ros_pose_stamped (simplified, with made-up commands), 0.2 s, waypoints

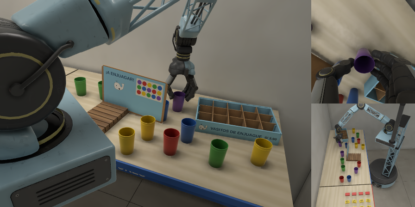R 732 347 85, 0 0 -100, 93 -36 0, 50, tips 0 -35 175, 30 32 177, 0 38 178, -30 34 177. Base. Camera 47 -386 584, 53 70 -49, 82 -58 5
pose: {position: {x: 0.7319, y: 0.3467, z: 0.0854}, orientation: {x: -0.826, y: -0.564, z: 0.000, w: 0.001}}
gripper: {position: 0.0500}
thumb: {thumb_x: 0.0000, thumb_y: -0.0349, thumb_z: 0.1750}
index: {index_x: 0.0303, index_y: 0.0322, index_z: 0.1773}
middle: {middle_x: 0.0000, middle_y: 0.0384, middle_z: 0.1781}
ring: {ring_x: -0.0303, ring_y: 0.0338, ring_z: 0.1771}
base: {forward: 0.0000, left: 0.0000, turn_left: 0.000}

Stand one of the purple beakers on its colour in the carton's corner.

pose: {position: {x: 0.7319, y: 0.3466, z: 0.0856}, orientation: {x: -0.826, y: -0.564, z: 0.000, w: 0.001}}
gripper: {position: 0.0353}
thumb: {thumb_x: 0.0000, thumb_y: -0.0300, thumb_z: 0.1735}
index: {index_x: 0.0303, index_y: 0.0299, index_z: 0.1774}
middle: {middle_x: 0.0000, middle_y: 0.0310, middle_z: 0.1771}
ring: {ring_x: -0.0303, ring_y: 0.0321, ring_z: 0.1772}
